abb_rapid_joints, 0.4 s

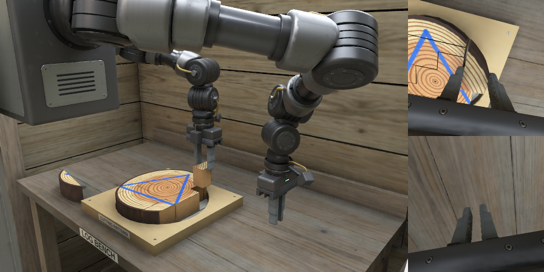R joints 77 50 -114 104 -58 -16 52, 429 -361 109, 0 0 -100, -100 1 0, 14. L joints 80 -12 -110 64 -70 -1 -13, 501 -56 152, 0 -1 -100, -2 -100 1, 40. Torso joints 943. Base. Camera -260 -764 556, 70 65 -29, 68 -74 -1
T_ROB_R: MoveAbsJ [77.2,50.0,-114.3,104.2,-58.4,-15.9,52.2], vmax, fine, tool0;
T_ROB_R: g_MoveTo 14.2;
T_ROB_L: MoveAbsJ [80.3,-12.2,-109.7,64.1,-69.8,-0.8,-13.2], vmax, fine, tool0;
T_ROB_L: g_MoveTo 40.2;
Set_torso [943.4];
Set_base [0.0,0.0,0.0];

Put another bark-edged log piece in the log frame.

T_ROB_L: MoveAbsJ [78.5,-13.2,-111.2,61.0,-68.7,-1.0,-14.3], vmax, fine, tool0;
T_ROB_L: g_MoveTo 31.4;
